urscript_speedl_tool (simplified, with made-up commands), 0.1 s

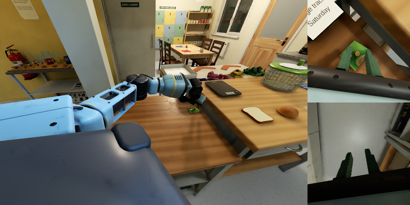R 427 273 -237, 0 100 0, -56 0 83, 30. L 297 454 559, 38 87 33, 67 -1 -74, 30. Base. Head 56 38. Camera 514, 0 61 79, 100 0 0

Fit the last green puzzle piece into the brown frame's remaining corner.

right: speedl(in_tool([0.000, 0.000, 0.000, 0.00, 0.00, 0.00]), a=5)
right: rq_move(186)
left: speedl(in_tool([-0.028, 0.009, 0.052, 0.05, -0.07, 0.04]), a=5)
left: rq_move(184)
set_base([0.000, 0.000, 0.00])
set_head([0.00, 0.00])
